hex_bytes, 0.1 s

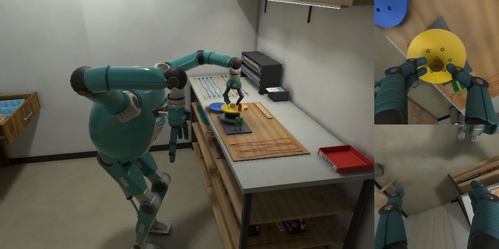R -42 489 819, 0 100 0, 22 0 97, 126, tips 0 -75 146, 12 74 147, -12 74 147. L 259 641 1568, -1 100 0, 86 1 -52, 38, tips 0 28 145, 12 -27 147, -12 -27 147. Base. Camera 785, -1 45 89, 100 2 0

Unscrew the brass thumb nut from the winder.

800800800800800800000800800800800800800800800800800800800803803A9EB2B800800800800800800800800800800800800
